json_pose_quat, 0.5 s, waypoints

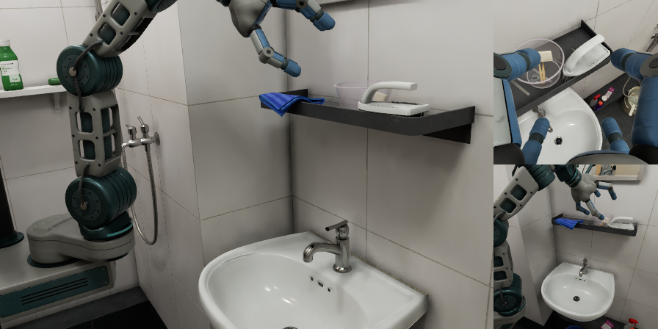R 510 -398 574, 66 -43 -62, -75 -35 -55, 114, tips 0 -67 158, 67 0 158, 0 66 158, -67 0 157. Camera -2 -1077 593, 46 84 -27, 87 -49 -6
{"arm": {"position": [0.510, -0.398, 0.574], "rotation": [0.043, -0.697, 0.568, -0.436], "gripper": 0.114, "thumb": [0.000, -0.067, 0.158], "index": [0.067, 0.000, 0.158], "middle": [0.000, 0.066, 0.158], "ring": [-0.067, 0.000, 0.157]}}

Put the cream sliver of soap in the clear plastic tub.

{"arm": {"position": [0.493, -0.397, 0.575], "rotation": [0.044, -0.699, 0.571, -0.428], "gripper": 0.115, "middle": [0.000, 0.067, 0.158]}}
